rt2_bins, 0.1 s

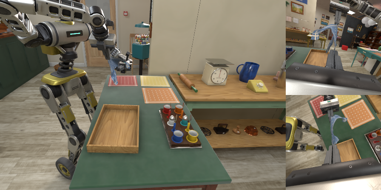R 405 -75 343, -15 47 -87, 94 33 1, 2. L 359 84 224, 26 -96 9, -96 -26 -1, 2. Base. Camera 909 -700 543, -38 80 -46, 89 45 4

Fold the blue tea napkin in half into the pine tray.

0 127 128 128 129 129 125 255 127 130 129 128 128 128 255 128 128 128
